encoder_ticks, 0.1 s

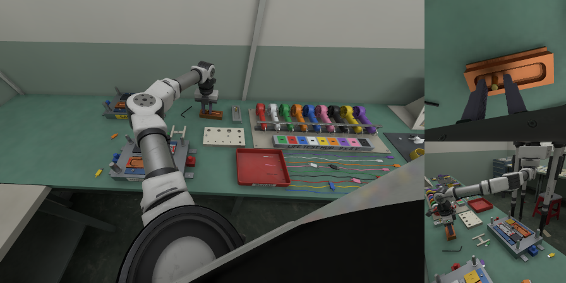R joints -8 94 103 62 80 81 -21, 846 -244 36, 0 0 -100, -53 -85 0, 25. Torso joints 608. Base. Head -22 52. Camera 239 -28 592, 57 -23 -79, -38 -93 0
1953,3123,3214,2753,2958,2969,1813,25,608,0,0,2048,1797,2640

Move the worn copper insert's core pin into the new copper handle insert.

1951,3131,3210,2756,2953,2977,1813,25,608,0,0,2048,1796,2640
